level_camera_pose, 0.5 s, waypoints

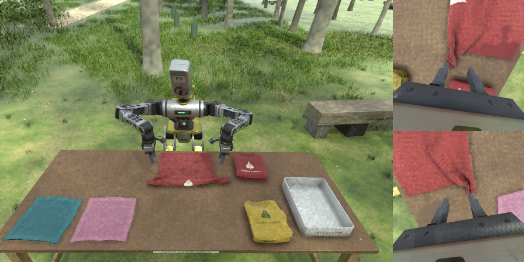R -229 903 1092, 11 99 0, 1 0 -100, 45. L 164 904 1095, -12 99 0, -1 0 100, 44. Base. Camera 1803, 1 54 84, 100 -2 0
R443726523511599500501500400045 L541726524488599500499500600044 B500500500

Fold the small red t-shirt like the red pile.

R444725524511599500501500400045 L539725525488599500499500600044
